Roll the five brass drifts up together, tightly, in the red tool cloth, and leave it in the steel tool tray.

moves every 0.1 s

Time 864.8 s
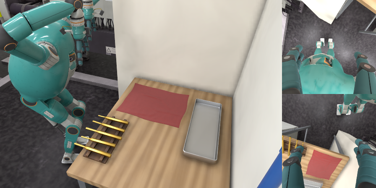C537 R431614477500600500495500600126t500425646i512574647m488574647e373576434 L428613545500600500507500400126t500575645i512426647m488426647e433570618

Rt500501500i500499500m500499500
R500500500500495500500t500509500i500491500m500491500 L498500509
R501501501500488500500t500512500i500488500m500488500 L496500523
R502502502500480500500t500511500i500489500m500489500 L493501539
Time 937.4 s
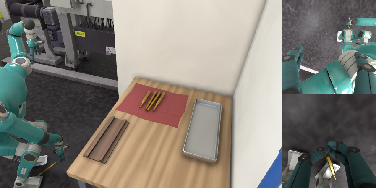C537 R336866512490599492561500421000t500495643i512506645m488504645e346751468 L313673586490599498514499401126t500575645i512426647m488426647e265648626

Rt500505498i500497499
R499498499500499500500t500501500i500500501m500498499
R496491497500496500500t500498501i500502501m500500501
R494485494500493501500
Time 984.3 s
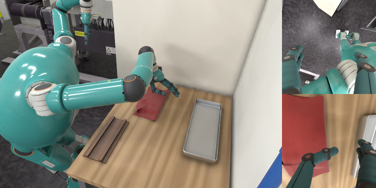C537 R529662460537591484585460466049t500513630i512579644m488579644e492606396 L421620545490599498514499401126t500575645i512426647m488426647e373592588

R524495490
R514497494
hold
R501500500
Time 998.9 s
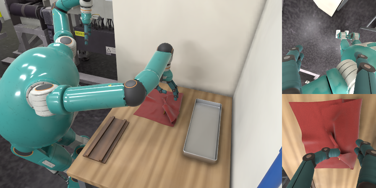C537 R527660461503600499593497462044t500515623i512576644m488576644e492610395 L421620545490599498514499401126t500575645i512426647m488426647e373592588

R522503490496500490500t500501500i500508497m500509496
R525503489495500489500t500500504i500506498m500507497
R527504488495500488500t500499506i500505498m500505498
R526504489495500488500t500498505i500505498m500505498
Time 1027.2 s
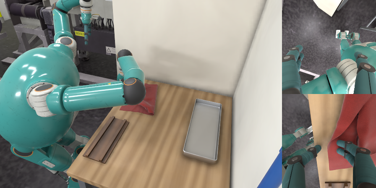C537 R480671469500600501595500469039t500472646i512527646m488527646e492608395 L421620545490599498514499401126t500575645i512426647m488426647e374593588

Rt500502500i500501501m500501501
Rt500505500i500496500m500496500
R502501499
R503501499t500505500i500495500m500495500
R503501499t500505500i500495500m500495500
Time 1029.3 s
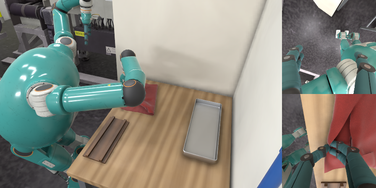C537 R484671468500600501595500469000t500495647i512508648m488506647e492608393 L421620545490599498514499401126t500575645i512426647m488426647e374593588

Rm500495500
R501503499499500500500i500498499m500495500
R501503499t500504498i500496498m500497499
Rm500500499
R500501499t500498499i500501499m500506500
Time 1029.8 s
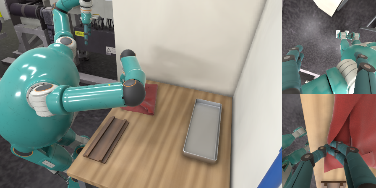C537 R484671468500600500595500469000t500495647i512507648m488504647e492608393 L421620545490599498514499401126t500575645i512426647m488426647e374593588

R499499499t500488499i500509499m500513500
R498498500t500484499i500513499m500513500
R497497501t500485499m500512500
R497499502
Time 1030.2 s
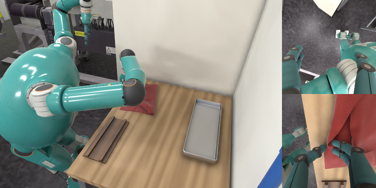C537 R483670468500600500595500469014t500484646i512516647m488515647e492608393 L421620545490599498514499401126t500575645i512426647m488426647e374593588

R497500501
R497500501t500499500
R498500502
R499500503
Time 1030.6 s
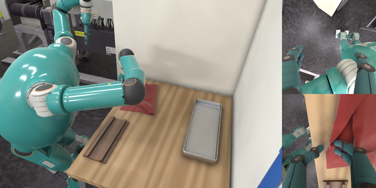C537 R482670469500600500595500469025t500478645i512520647m488520647e492608394 L421620545490599498514499401126t500575645i512426647m488426647e374593588

R501500504
R503500507
R505500508
R505500507
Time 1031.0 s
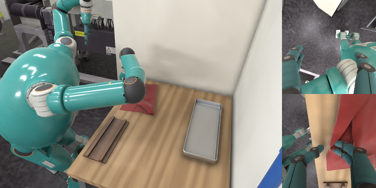C537 R483670471500600500595500469025t500478645i512520647m488520647e492608397 L421620545490599498514499401126t500575645i512426647m488426647e374593588

R504501506
hold
R501500501
hold
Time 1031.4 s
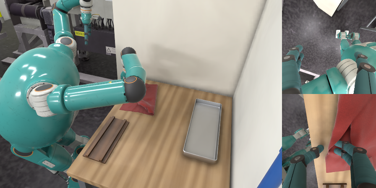C537 R484670473500600500595500469025t500478645i512520647m488520647e492608398 L421620545490599498514499401126t500575645i512426647m488426647e374593588

R500500500
Rt500505500i500495500m500495500
R501500501
Rt500505500i500495500m500495500
R501501501t500505500i500495500m500494500
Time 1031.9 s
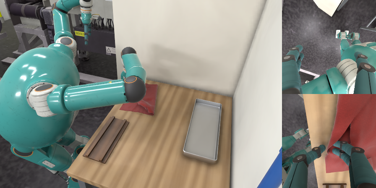C537 R484670473500600500595500469015t500483645i512516647m488515647e492608399 L421620545490599498514499401126t500575645i512426647m488426647e374593588

Rt500505500i500495500m500495500
R501500500t500505500i500495500m500495500
R502500500t500505500i500495500m500494500
R502500501t500505500i500495500m500494500
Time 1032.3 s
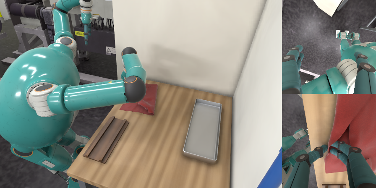C537 R485670473500600500595500469004t500489645i512510647m488509647e492608399 L421620545490599498514499401126t500575645i512426647m488426647e374593588

Rt500505500i500495500m500494500
Rt500505500i500495500m500494500
Rt500505500i500495500m500494500
Rt500505500i500494500m500494499
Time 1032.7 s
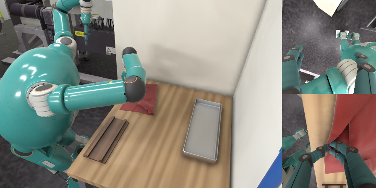C537 R485670474500600500595500469000t500492646i512507647m488505648e492608399 L421620545490599498514499401126t500575645i512426647m488426647e374593588

Rt500506500i500494500
Rt500509496i500493497m500491496
Rt500519490i500485492m500483492
Rt500527483i500477488m500477488
Rt500527483m500477487
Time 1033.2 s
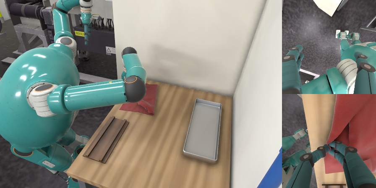C537 R485670474500600500595500469000t500494646i512505648m488503648e492608399 L421620545490599498514499401126t500575645i512426647m488426647e374593588

Ri500478488m500478488
hold
hold
R503492499500499500500
R505484499500497500500
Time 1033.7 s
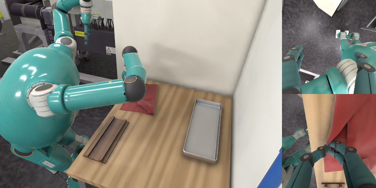C537 R486668473500600500595500470000t500494646i512505648m488503648e492608399 L421620545490599498514499401126t500575645i512426647m488426647e374593588

R509481498500496500500
R513480498500495500500
R518482497500495500500
R521486496500495500500
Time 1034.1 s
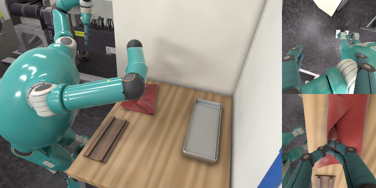C537 R491661472500600500597500476000t500494646i512505648m488503648e491605397 L421620545490599498514499401126t500575645i512426647m488426647e374593588

R523490495500496500500e499494497
R525494495500497500500t500526484
R525500496500497500500
R523505496500497500500
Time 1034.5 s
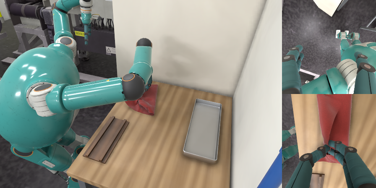C537 R502658470500600500598500482000t500495646i512505648m488503648e491604396 L421620545490599498514499401126t500575645i512426647m488426647e374592588

R520508497500497499500
R516510497
R513510498
R511509498
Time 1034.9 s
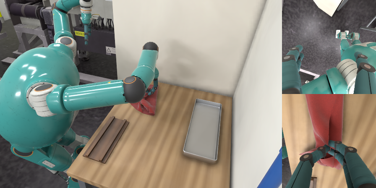C537 R510662469500600500599500484000t500495646i512504648m488503648e492607396 L421620545490599498514499401126t500575645i512426647m488426647e374592588

R508508499
R505506499
R503503500
hold
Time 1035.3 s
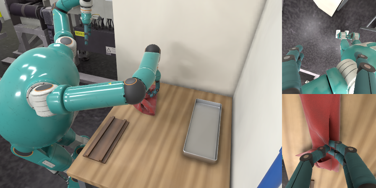C537 R513665469500600500599500484000t500495646i512504648m488503648e492608396 L421620545490599498514499401126t500575645i512426647m488426647e374592588

R500500500
hold
hold
hold
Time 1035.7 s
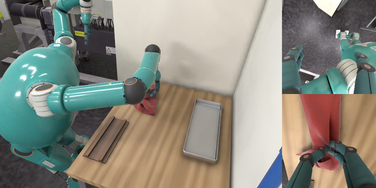C537 R512665469500600500599500484000t500495646i512504647m488503648e492608396 L421620545490599498514499401126t500575645i512426647m488426647e374592588

hold
hold
hold
hold
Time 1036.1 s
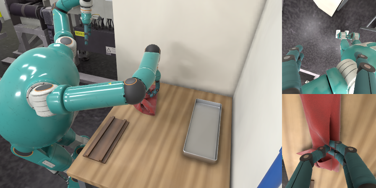C537 R512665469500600500599500484000t500495646i512504647m488503648e492608396 L421620545490599498514499401126t500575645i512426647m488426647e374592588

hold
hold
hold
hold
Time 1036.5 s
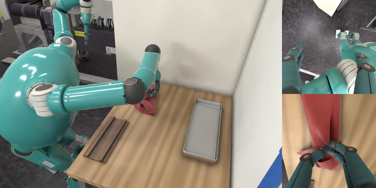C537 R512665469500600500599500484000t500495646i512504647m488503648e492608396 L421620545490599498514499401126t500575645i512426647m488426647e374592588

hold
R504500499
R509500498
R511501498
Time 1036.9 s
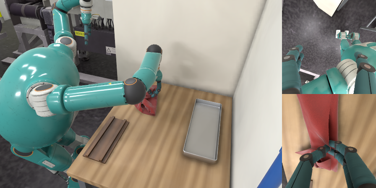C537 R515665468500600500599500484000t500495646i512504647m488503648e492609396 L421620545490599498514499401126t500575645i512426647m488426647e374592588

R512501498
R512500498
R512500498
R511501499
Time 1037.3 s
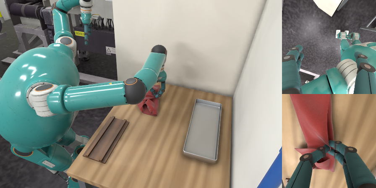C537 R520665468500600500599500484000t500495646i512504647m488503648e492609397 L421620545490599498514499401126t500575645i512426647m488426647e374592588

R510501499
R506500499
hold
hold
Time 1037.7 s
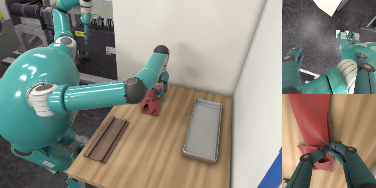C537 R522665467500600500599500484000t500495646i512504647m488503648e492610398 L421620545490599498514499401126t500575645i512426647m488426647e374592588

hold
hold
hold
hold
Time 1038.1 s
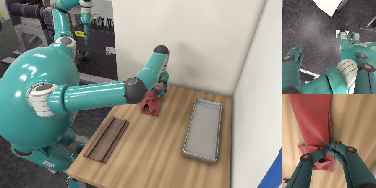C537 R522665467500600500599500484000t500495646i512504647m488503648e492610398 L421620545490599498514499401126t500575645i512426647m488426647e374592588

hold
hold
hold
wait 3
R502500500
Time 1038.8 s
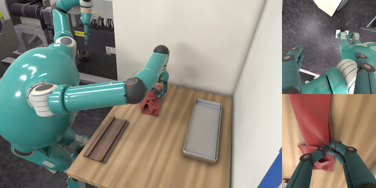C537 R522665467500600500599500484000t500495646i512504647m488503648e492610398 L421620545490599498514499401126t500575645i512426647m488426647e374592588

R503500499t500518489i500486492m500486492
R504499499t500499496i500503497m500504497
R504499499t500483499i500517499m500519499
R504497500t500479500i500519499m500521499
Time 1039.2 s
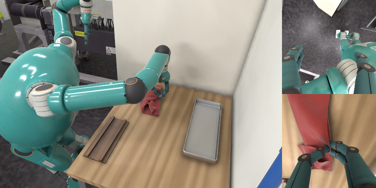C537 R524665467500600500599500484000t500492644i512507645m488507646e492610399 L421620545490599498514499401126t500575645i512426647m488426647e374592588

R503495500t500478502i500520501m500521501
R502488500t500490501i500511501m500510501
R499481500t500497500i500504500m500504500
R489481501t500501500i500501500
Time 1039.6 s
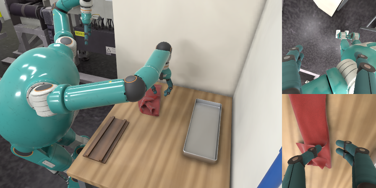C537 R525661467500600500599500484036t500472646i512525646m488525647e492607399 L421620545490599498514499401126t500575645i512426647m488426647e374592588

R479486502
R473493503
R470498503
R469501503e499495495
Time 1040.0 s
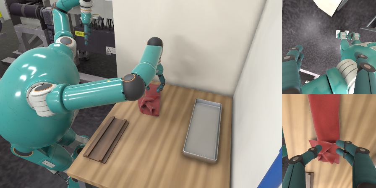C537 R513656468501600500599499484035t500474646i512525646m488525646e491605396 L421620545490599498514499401126t500575645i512426647m488426647e374592588

R469502503500500501500e498494495
R473502503e500496498
R479501503e500499499
R489501501
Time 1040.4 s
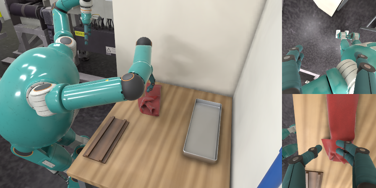C537 R502656469500600500599500484035t500474646i512525646m488525646e491603395 L421620545490599498514499401126t500575645i512426647m488426647e373592588

hold
R500500500
hold
R501500501t500504500i500497500m500496500
R509502502500499500500t500505500i500496500
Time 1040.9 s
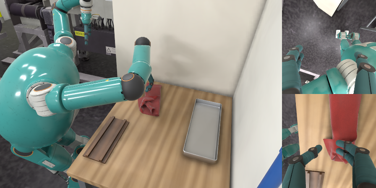C537 R501656469500600500599500484034t500474646i512525646m488525646e491603395 L421620545490599498514499401126t500575645i512426647m488426647e373592588

R519504503t500505500i500496500m500496500
R527506504500498500500t500505500i500496500m500496500
R532507504500497500500t500505500i500496500m500496500
R529510502500497500500t500505500i500496500m500496500
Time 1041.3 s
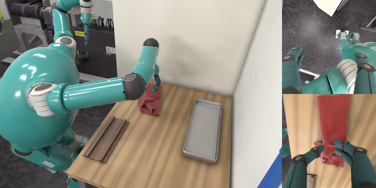C537 R512659471499600500599501487023t500481645i512520646m488520646e492606399 L421620545490599498514499401126t500575645i512426647m488426647e373592588

R523513499500498499500t500505500i500496500m500496500
R514515494500499499500t500505500i500496500m500496500
R505514490t500505500i500496500m500496500
R500508487t500505500i500496500m500496500
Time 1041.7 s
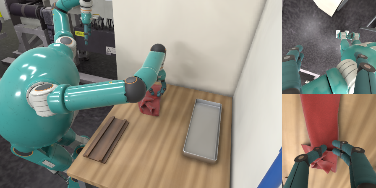C537 R519665469500600500599500489012t500486645i512516646m488516646e492609399 L421620545490599498514499401126t500575645i512426647m488426647e373592588

R498503485t500505500i500496500m500496500
R497501483t500505500i500496500m500496500
R497501482t500505500i500496500m500496500
R498500482t500505500i500496500m500496500
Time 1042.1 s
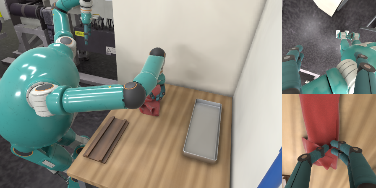C537 R518666463500600500599500489003t500492646i512512646m488512646e492610391 L421620545490599498514499401126t500575645i512426647m488426647e373592588

R498500482t500505500i500496500m500496500
R498501481t500505500i500496500m500496500
R498502480i500496500m500496500
R500501480i500495500m500495500
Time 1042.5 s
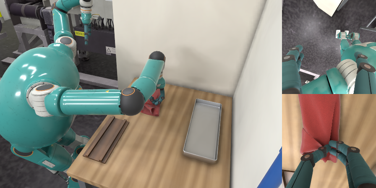C537 R517666454500600500599500489000t500497646i512508647m488508647e490610383 L421620545490599498514499401126t500575645i512426647m488426647e373592588

R502500480i500495500m500495500e495497483
R503501479i500494500m500494500e494497482
R503501479t500503499i500498499m500498499
R504501480t500512494i500491496m500491496
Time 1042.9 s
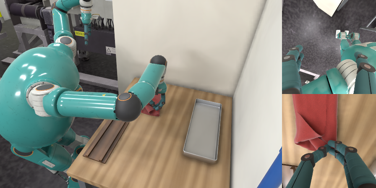C537 R518666444500600500599500489000t500496647i512505648m488505648e488609375 L421619545490599498514499401126t500575645i512426647m488426647e373592588

R505501480t500520488i500485492m500485492
R506500480t500498499i500499499m500499499
R507498480
R506490484
